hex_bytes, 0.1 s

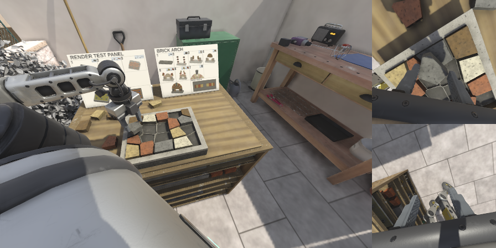R 490 288 -68, 0 100 -1, 13 -1 -99, 58. L -216 371 348, -1 100 0, 50 0 87, 55. Base. Head 37 47. Camera 496, 0 73 68, 100 0 0

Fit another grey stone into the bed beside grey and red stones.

80080080080080080078975E8268218048059B9962800800800800800
